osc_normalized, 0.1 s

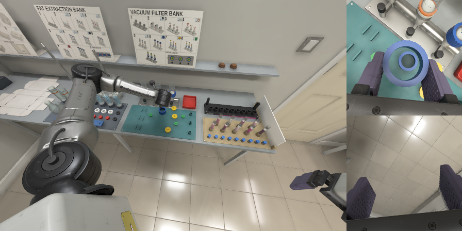R 464 -138 1199, 0 0 -100, 0 -100 0, 94. L 415 541 968, 14 68 -72, 98 -20 -1, 55. Head 55 54. Camera 201 60 1515, 33 48 -81, 82 -57 0

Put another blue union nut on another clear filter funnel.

[0.000, 0.000, 0.000, 0.000, 0.000, 0.000, -1.00, 0.066, 0.114, 0.057, 0.009, -0.006, 0.007, 0.03, 0.000, 0.000]
